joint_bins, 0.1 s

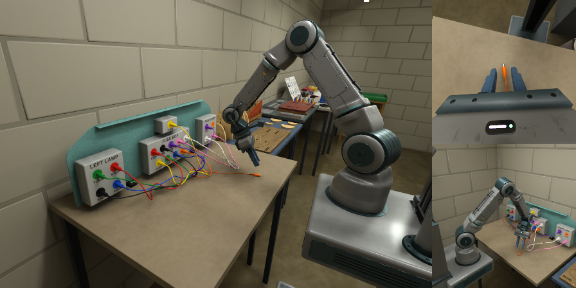R joints 27 38 18 111 154 -64 -8, 413 -137 72, -49 -14 -86, -27 96 0, 30. Torso joints 556. Base. Camera 173 723 492, 42 -83 -37, -88 -46 4

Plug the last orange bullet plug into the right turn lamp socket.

127 131 127 129 126 131 128 69 128 128 128 128
